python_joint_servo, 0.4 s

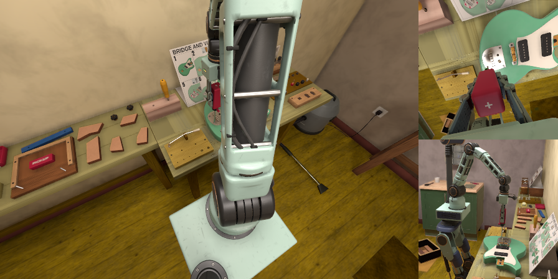R joints 20 18 -5 111 2 52 -26, 426 -179 182, 0 0 -100, 0 -100 0, 41. Torso joints 418. Base. Camera -21 102 670, 48 -27 -83, -49 -87 0
arm.servo_j([0.351, 0.313, -0.084, 1.933, 0.031, 0.903, -0.452])
arm.gripper.move(0.041)
torso.move(0.418)
base.move(0.000, 0.000, 0.000)

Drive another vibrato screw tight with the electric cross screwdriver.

arm.servo_j([0.350, 0.328, -0.083, 1.951, 0.031, 0.864, -0.450])
arm.gripper.move(0.032)
